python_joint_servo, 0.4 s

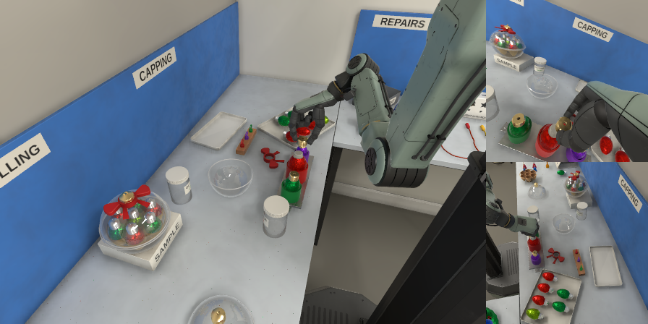R joints 80 3 103 41 -101 -55, 286 -336 170, 5 25 -97, 99 -17 0, 16, tips 19 30 148, 20 78 150, 8 54 76, -13 51 67. Torso joints 817. Base. Camera 275 452 713, 20 -74 -64, -97 -25 -1
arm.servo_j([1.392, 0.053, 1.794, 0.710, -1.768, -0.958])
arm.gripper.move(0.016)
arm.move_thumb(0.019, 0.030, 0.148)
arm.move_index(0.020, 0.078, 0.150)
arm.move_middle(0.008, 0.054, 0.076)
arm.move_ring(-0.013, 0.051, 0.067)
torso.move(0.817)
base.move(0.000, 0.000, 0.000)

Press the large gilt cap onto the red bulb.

arm.servo_j([1.378, 0.039, 1.777, 0.701, -1.739, -0.967])
arm.gripper.move(0.001)
arm.move_thumb(0.023, 0.060, 0.139)
arm.move_index(0.025, 0.051, 0.140)
arm.move_ring(-0.013, 0.052, 0.068)
